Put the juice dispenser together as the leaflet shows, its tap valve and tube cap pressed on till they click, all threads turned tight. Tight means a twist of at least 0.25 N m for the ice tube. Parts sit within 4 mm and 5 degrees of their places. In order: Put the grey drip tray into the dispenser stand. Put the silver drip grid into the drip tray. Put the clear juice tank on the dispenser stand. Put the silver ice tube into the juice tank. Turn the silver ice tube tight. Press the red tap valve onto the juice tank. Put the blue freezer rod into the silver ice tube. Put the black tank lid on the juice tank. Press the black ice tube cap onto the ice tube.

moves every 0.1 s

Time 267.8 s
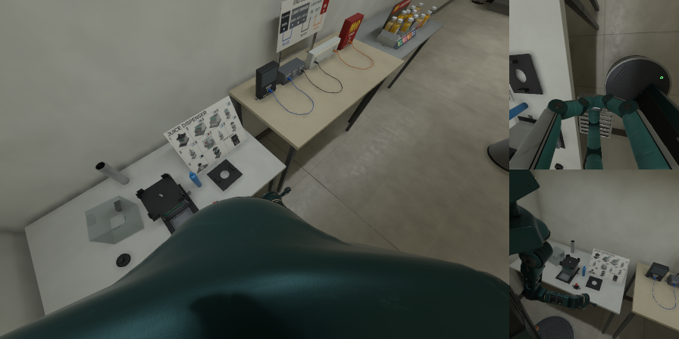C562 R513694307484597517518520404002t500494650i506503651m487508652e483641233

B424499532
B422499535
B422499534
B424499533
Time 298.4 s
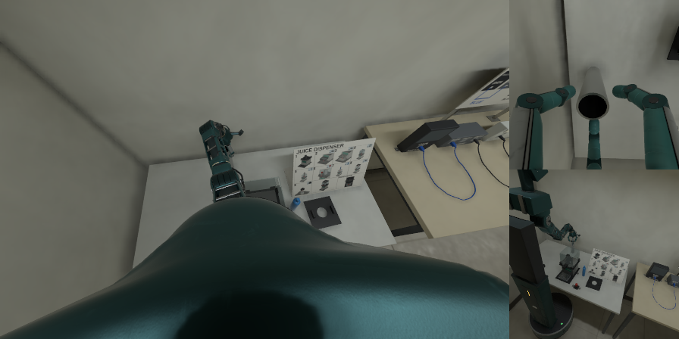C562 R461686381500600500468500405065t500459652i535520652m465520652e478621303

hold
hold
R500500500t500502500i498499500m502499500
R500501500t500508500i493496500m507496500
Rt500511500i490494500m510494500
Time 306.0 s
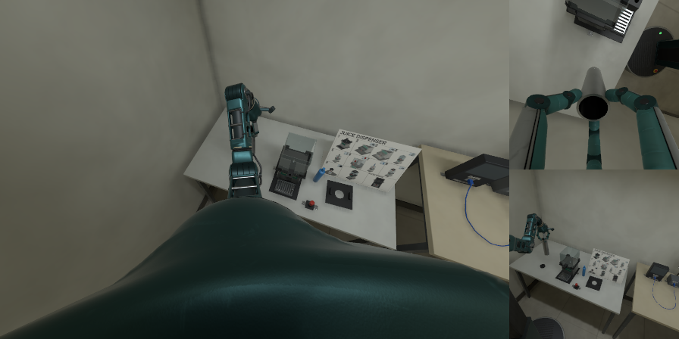C562 R497648384500600498448499414042t500470651i524514651m474515652e493617310

R549456500501509500500m534476476
R548456493501507501500m534476476
R550458490501507501500m534476476
R553464490501508500500m534476476
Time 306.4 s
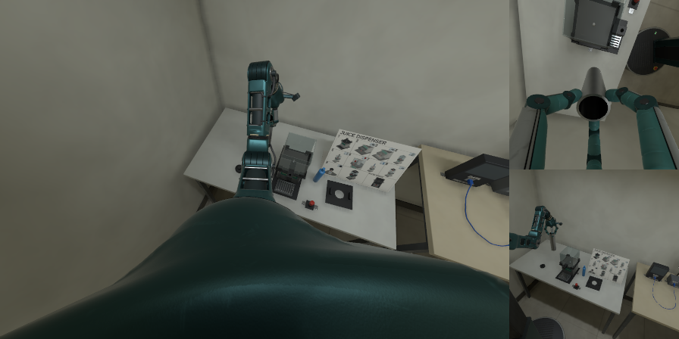C562 R517630384499600500439499421042t500470651i524514651m474515652e503611316

R558472491500509500500m534476476
R561482493500510500500m534476476
R563494494499511500500m534476476
R562507493500510499500i469482481m534476476
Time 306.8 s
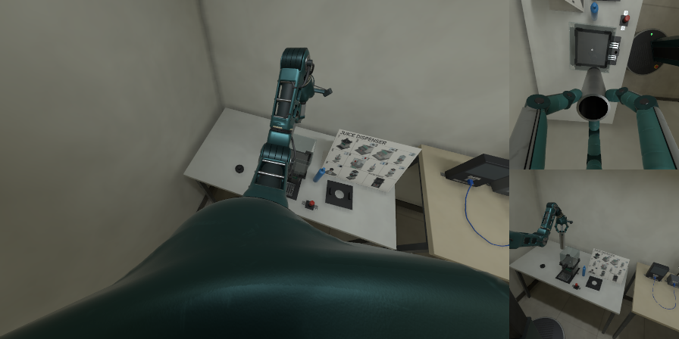C562 R542622380499600500429499430042t500470651i524514651m474515652e517605318

R552522492500508499500m534475476
R531542494500505499500m534475476
R511554497m534475476
R501555499m534475476
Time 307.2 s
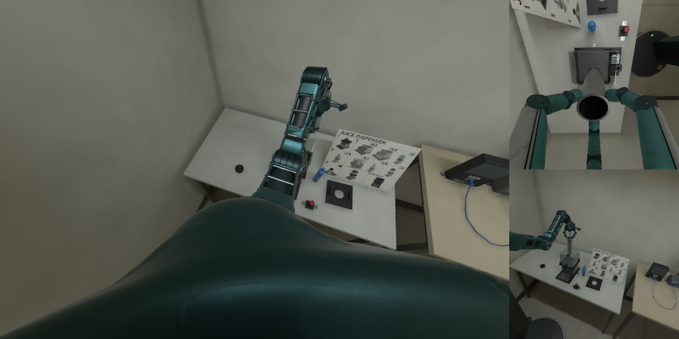C562 R556637378499600500423499436042t500470651i524514651m474515652e522610313

R498549500m534475476
R499541501m534475476
R499534500m534475476
R500524500i469483481m534475476
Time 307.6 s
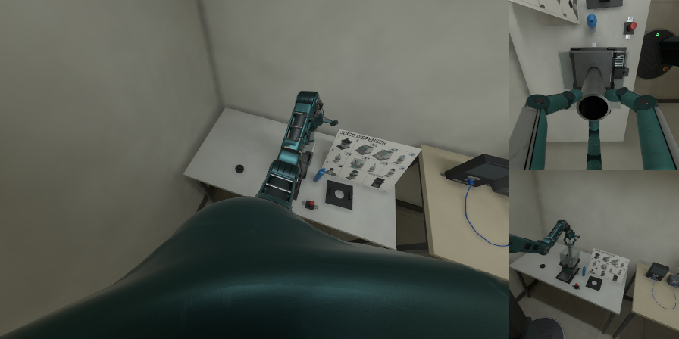C562 R557655378500600500423500436042t500470651i524514651m474515652e521616308

R500517499m534475476
R500507500m534475475
Rm534475475
Rm534475475
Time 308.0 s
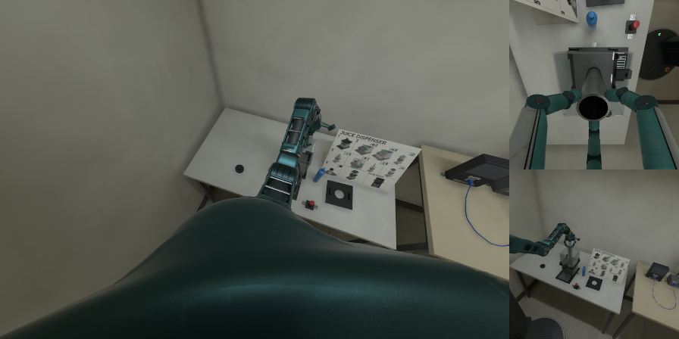C562 R557660378500600500423500436042t500470651i524514651m474515652e521617307

Rm534475475
R500500500m534475475
R500502500m534475475
R500504500t499529485m534475475
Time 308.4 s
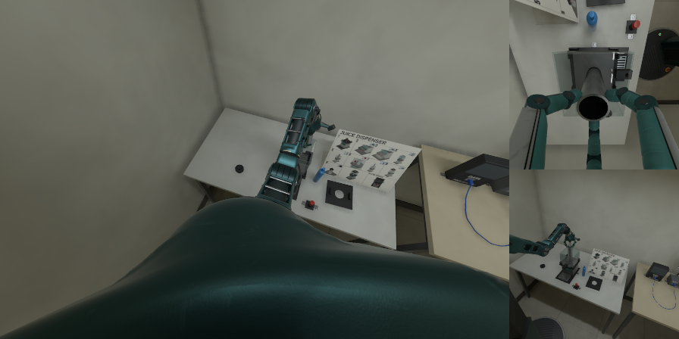C562 R557660378500600500423500436042t500470651i524514651m474515652e520617307

R500505500m534475476
R500505500m534475476
R500505500t499528486m534475476
R500506499t499528486m534475476
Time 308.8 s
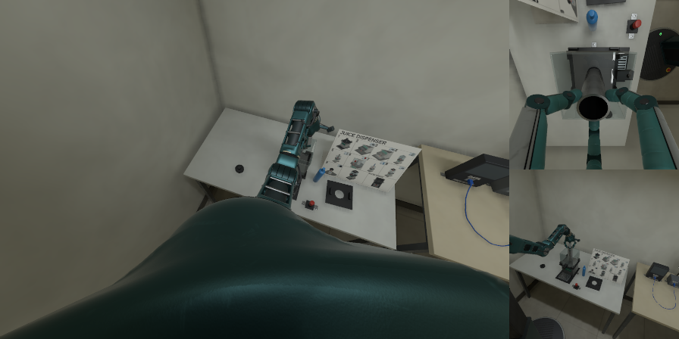C562 R557663379500600500423500436042t500470651i524514651m474515652e521617306

R500506499t499528486i470483482m534475476
R500505500t499529486m534475476
R500504500t499529486m534475476
R500504500m534475476
